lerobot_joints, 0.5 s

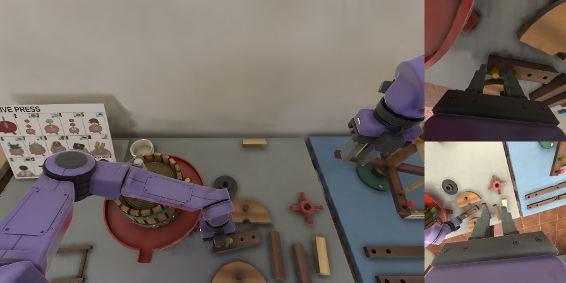R joints 142 81 56 124 62 124 9, 390 -330 362, 0 0 -100, -17 -99 0, 28. L joints 72 17 69 108 55 81 81, 271 -18 44, -23 -4 -97, 19 -98 0, 40. Torso joints 795. Base. Head 0 52. Camera 125 0 754, 62 0 -79, 0 -100 0
{"right_j1.pos": 141.5, "right_j2.pos": 80.9, "right_j3.pos": 55.9, "right_j4.pos": 123.9, "right_j5.pos": 62.3, "right_j6.pos": 124.2, "right_j7.pos": 8.6, "right_grip.pos": 29, "left_j1.pos": 71.9, "left_j2.pos": 17.2, "left_j3.pos": 69.3, "left_j4.pos": 107.9, "left_j5.pos": 55.5, "left_j6.pos": 80.5, "left_j7.pos": 81.5, "left_grip.pos": 43, "t1.pos": 795.2, "forward.pos": 0.0, "left.pos": 0.0, "turn_left.pos": 0.0, "pan.pos": 0.1, "tilt.pos": 51.9}

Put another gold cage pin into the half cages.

{"right_j1.pos": 141.6, "right_j2.pos": 80.9, "right_j3.pos": 55.9, "right_j4.pos": 123.9, "right_j5.pos": 62.3, "right_j6.pos": 124.2, "right_j7.pos": 8.6, "right_grip.pos": 29, "left_j1.pos": 73.0, "left_j2.pos": 17.6, "left_j3.pos": 70.0, "left_j4.pos": 109.2, "left_j5.pos": 56.1, "left_j6.pos": 81.6, "left_j7.pos": 81.6, "left_grip.pos": 0, "t1.pos": 795.2, "forward.pos": 0.0, "left.pos": 0.0, "turn_left.pos": 0.0, "pan.pos": 0.1, "tilt.pos": 51.8}
